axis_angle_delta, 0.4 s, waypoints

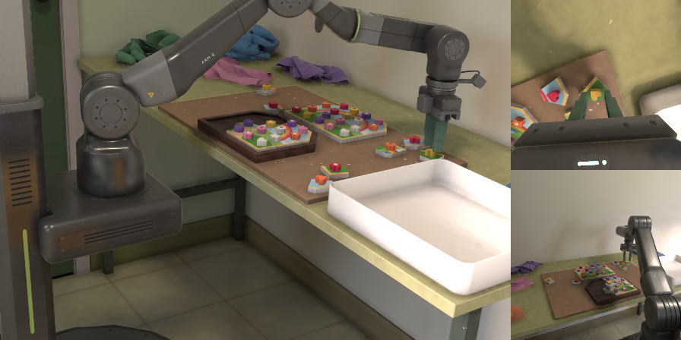R 709 -300 53, 0 0 -100, -28 -96 0, 32. Base. Camera -519 -1417 632, 52 77 -38, 84 -54 4

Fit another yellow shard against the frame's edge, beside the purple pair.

position: 0.0 -0.1 -1.4; gripper: 1.2
base: 0.0 0.0 0.0
